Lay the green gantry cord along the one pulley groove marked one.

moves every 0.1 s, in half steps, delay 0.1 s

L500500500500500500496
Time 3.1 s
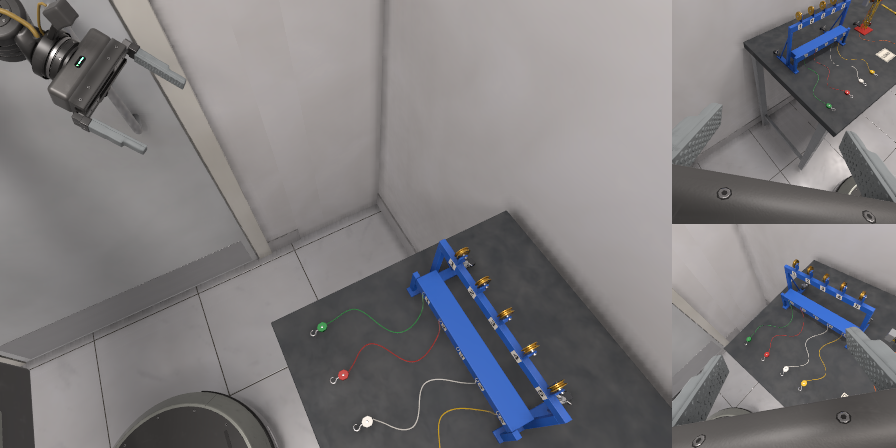C560 R502591236522563575596497474110e482573128 L430603360578558478463515408110e324596384

L511510493
L529526480498498499491
L551546466497496501500
L564560455497496501493
L571568447497496501500
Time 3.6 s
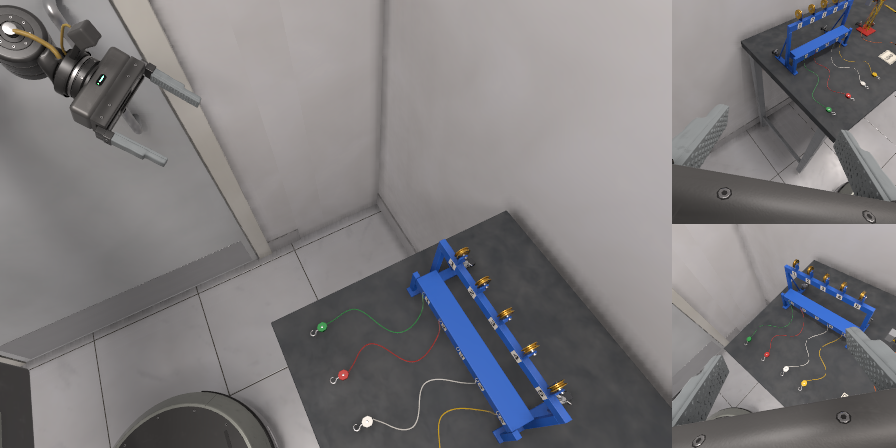C560 R502591236522563575596497474110e482573128 L437610355578559479465513407093e328596385

L569570446496494501493
L568574444495494503500
L563574444496494501492
L562576442496494501500
L560578441496492501492e587528498
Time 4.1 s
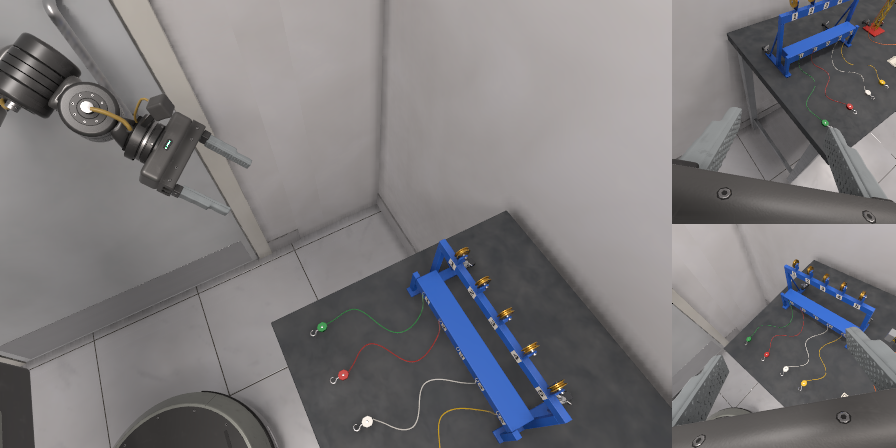C560 R502591236522563575596497474110e482573128 L454628341578559480469510405077e348601388

L556580440496492501500
L553582437496494501492
L549586438496494501500
L545584437496492501491
L541586437495492503500
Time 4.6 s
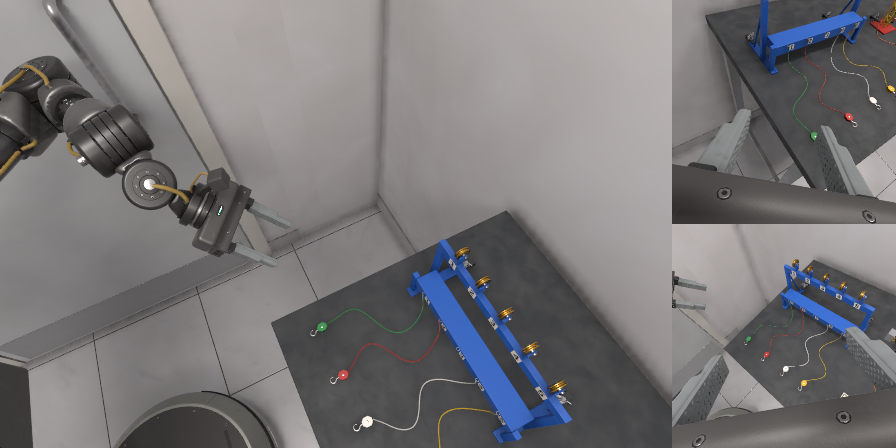C560 R502591236522563575596498474110e482573128 L468649326579559482474505403054e370611385

L535588435497492503492
L531588434496492501500e562570463
L525588432496492501496
L519576445496494501500
L511556457497496501500
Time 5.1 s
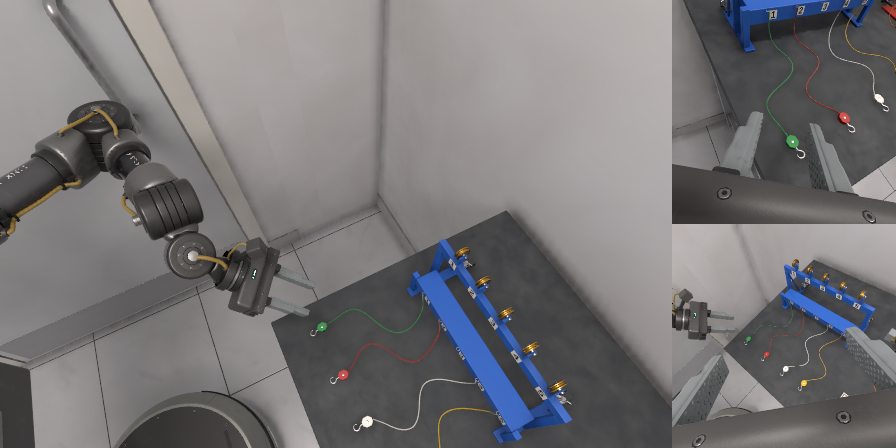C560 R502591236522562575596498474110e482574128 L476671309578560485481501402039e387628376

L505534476
L501512490500498500500
L501502498
hold
hold
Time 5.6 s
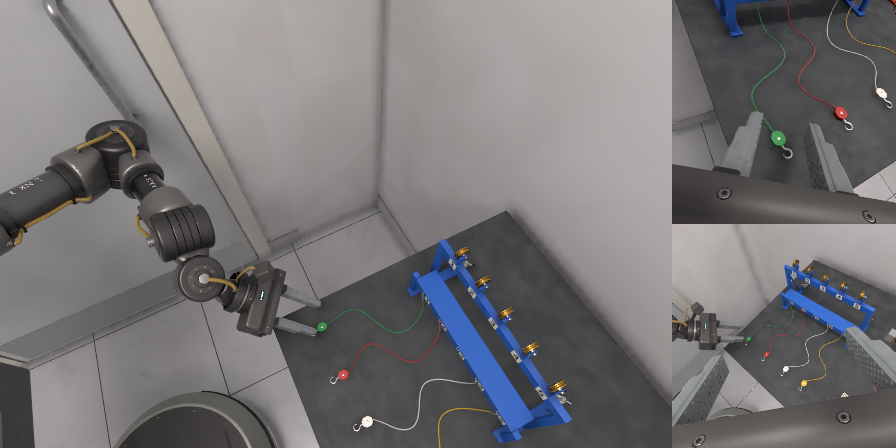C560 R502591236522562575596497474110e482573128 L478677305578561487483500401039e391636372

L507520498
L514540496
L514548494
L512542495
L509532499
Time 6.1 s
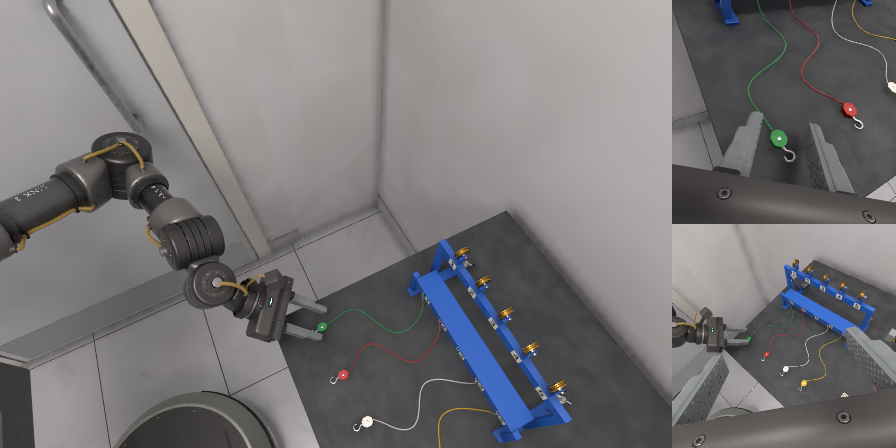C560 R502591236522563575596498474110e482573128 L480685304578561486483500401039e390642370

L504522499
L502512501
hold
L500500500
L500500500501500498460
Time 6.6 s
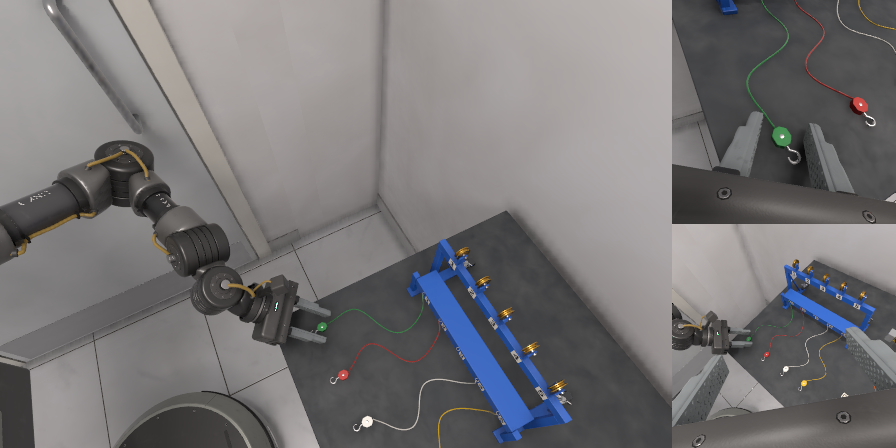C560 R502591236522563575596498474110e482573128 L481689304578561486483500401039e389646368

hold
hold
hold
hold
hold
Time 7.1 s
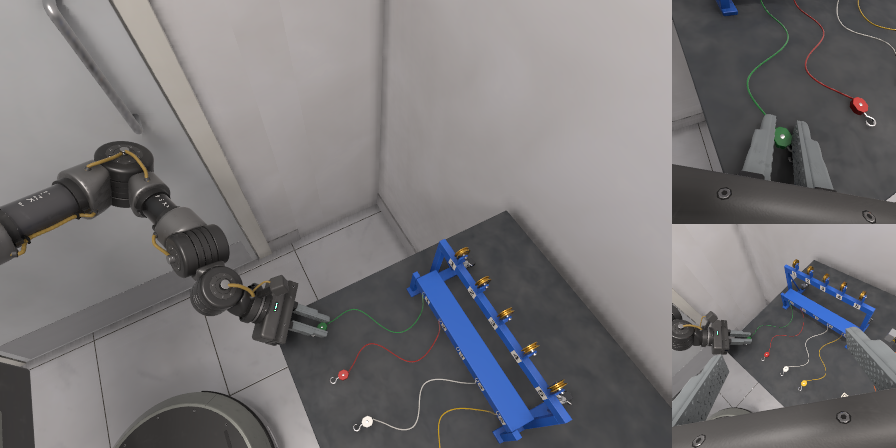C560 R502591236522563575596498474110e482573128 L481689304579560487483501401016e388646368

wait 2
L504474499
L511446499498500499500
L520416498
L528402498500498500500
L536394499501498498500e564410497
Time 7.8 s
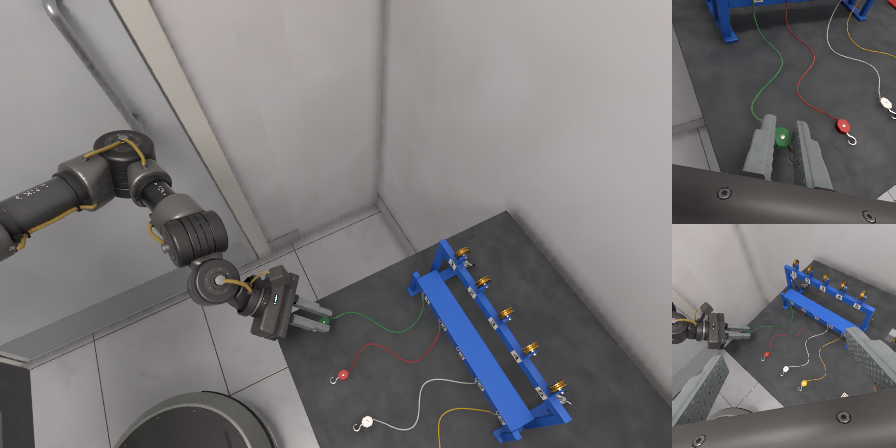C560 R502591236522563575596497474110e482573128 L484677303579559486483500401016e393640369

L540392498499498497500
L543394497499498496500
L543394497499498496500
L545396497501496496500
L547396498499496496500
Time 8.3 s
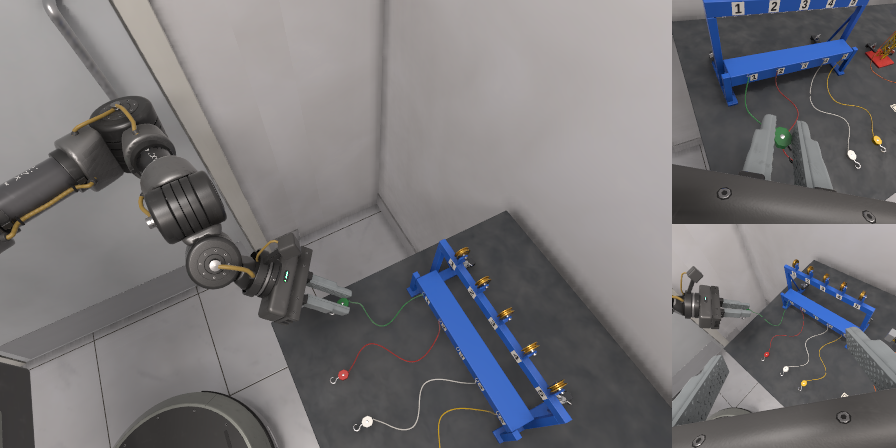C560 R502591236522563575596497474110e482573128 L494650303582556487485500401016e407619367

L548396500
L547396502499498496500
L547396504
L546398508501498496500
L545398512
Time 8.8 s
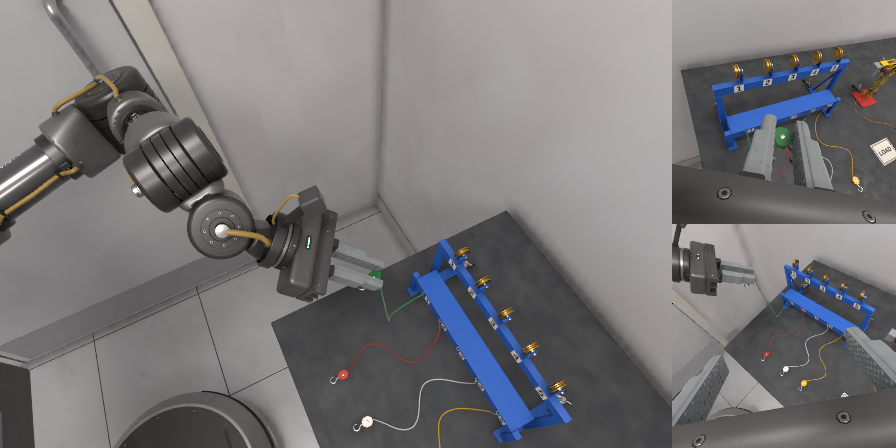C560 R502591236522563575596497474110e482573128 L507623303583554489487500401016e415601362

L542404513
L534422513
L524446510
L513472506
hold
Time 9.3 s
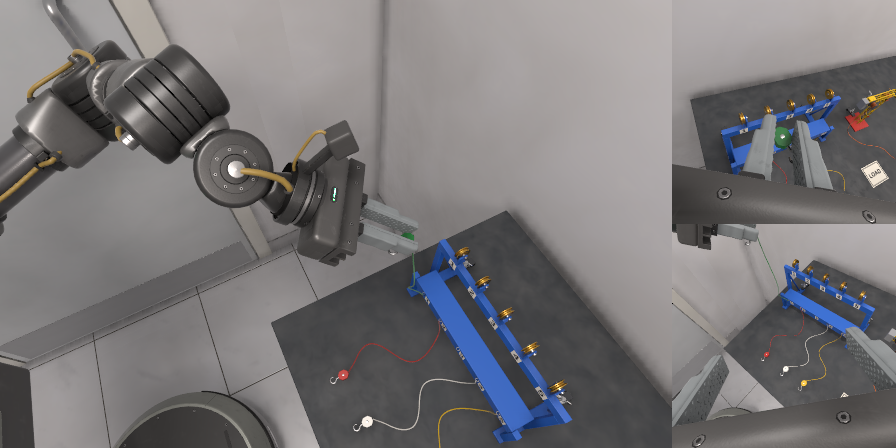C560 R502591236522562575596497474110e482573128 L515604306584554489487500401016e419587356

L500498500
hold
hold
hold
hold
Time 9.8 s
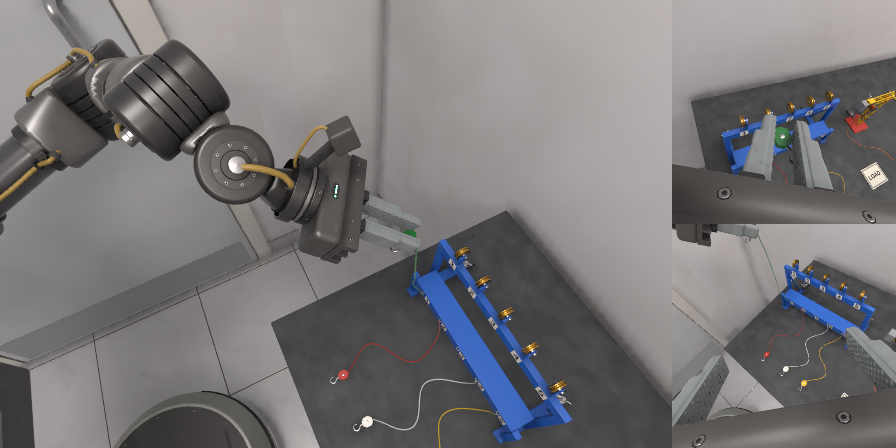C560 R502591236522562575596498474110e482573128 L516603306584553489487500401016e419586356

hold
hold
hold
hold
hold
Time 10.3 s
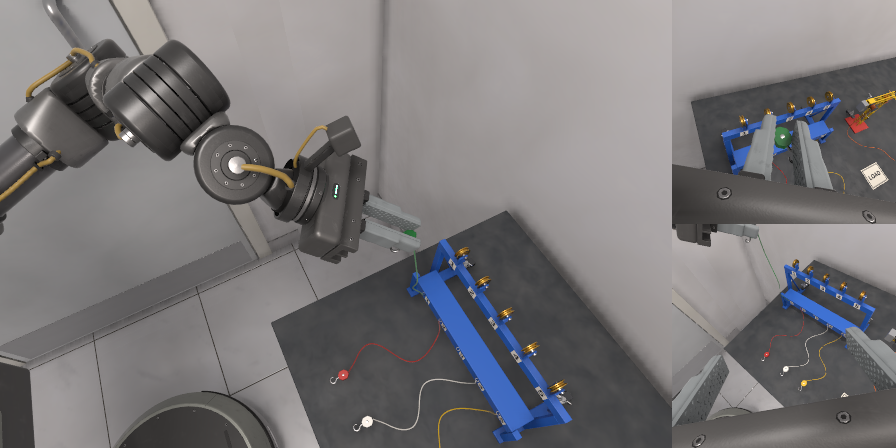C560 R502591236522563575596498474110e482573128 L516603306584553489487500401016e419586356

hold
hold
hold
hold
hold
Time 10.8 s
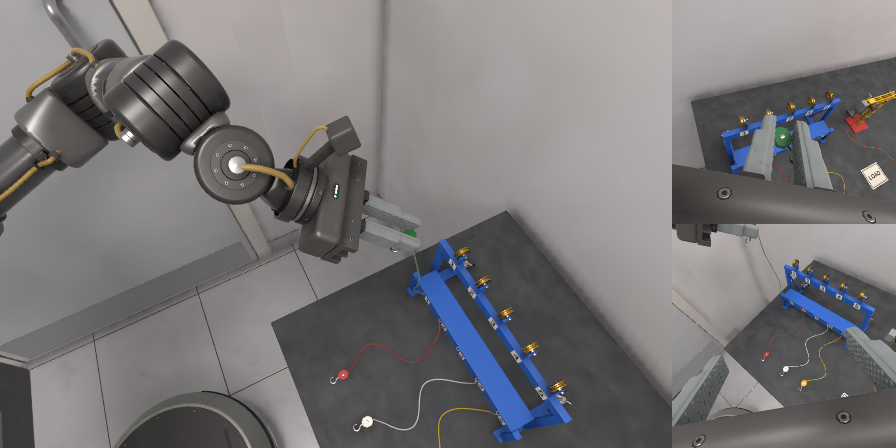C560 R502591236522563575596498474110e482573128 L516603306584553489487500401016e419586356

hold
hold
hold
hold
hold
L524496512
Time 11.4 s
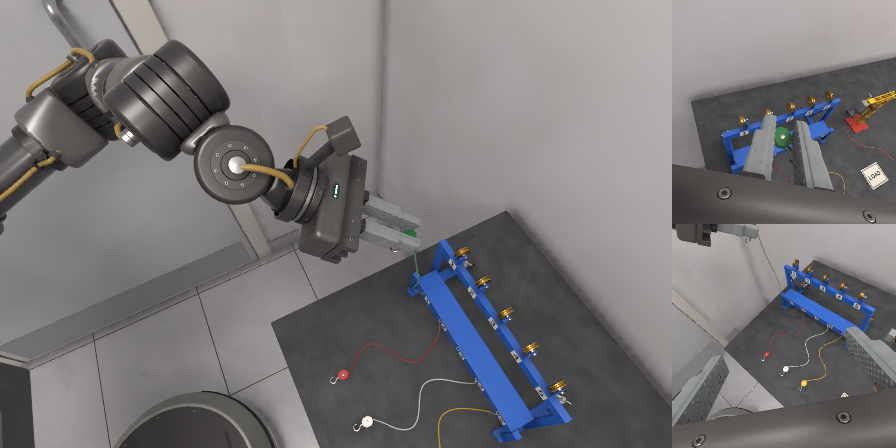C560 R502591236522563575596498474110e482573128 L516603306584553489487500401016e419586356

L549492524
L573490533
L584490539
L584494539
L576500538
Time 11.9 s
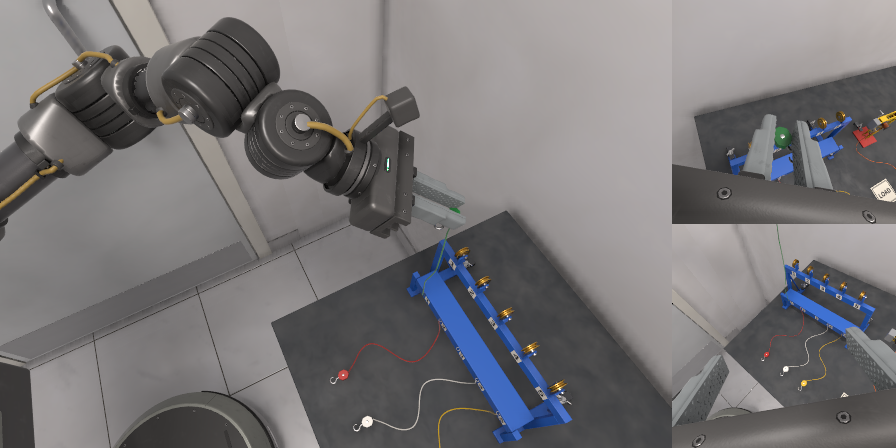C560 R502591236522563575596497474110e482573128 L531602313584554489487500401016e423585351

L563506532
L554508527
L547510523
L543510522
L540512519499498497500
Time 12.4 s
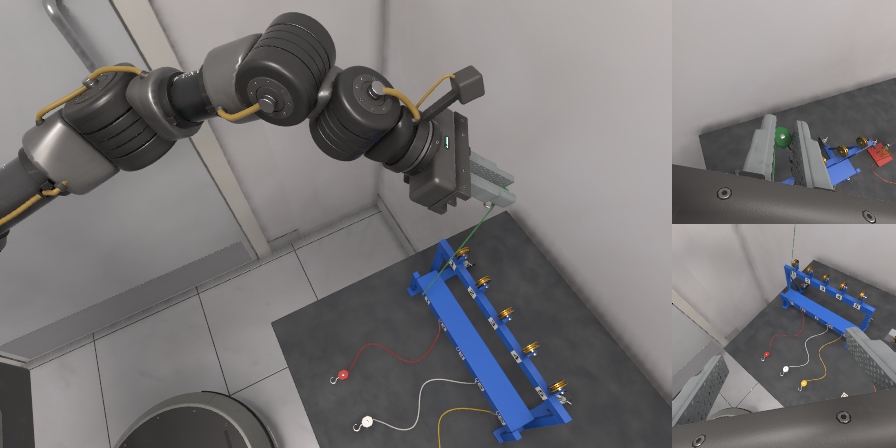C560 R502591236522563575596497474110e482573128 L546604321584554489487500401016e430584341

L536514518497498497500
L533514516493494496500
L527512515487492494500
L526512512482488492500
L527516515480486490500
